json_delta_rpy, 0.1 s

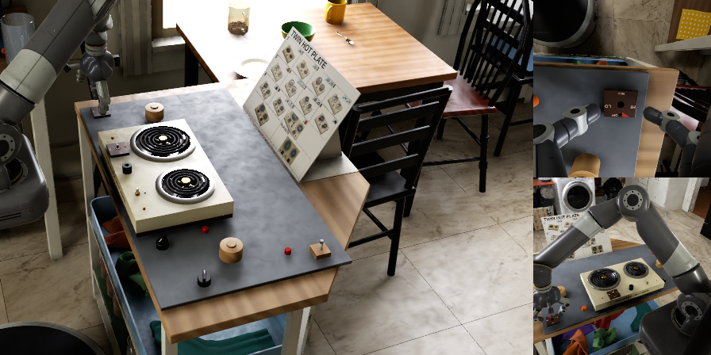R 423 449 908, 0 4 -100, 5 100 4, 61, tips 0 -43 168, 30 125 157, 0 41 170, -30 125 157. Base. Camera -41 -1405 2050, 40 70 -59, 89 -45 8

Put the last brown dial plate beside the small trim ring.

{}
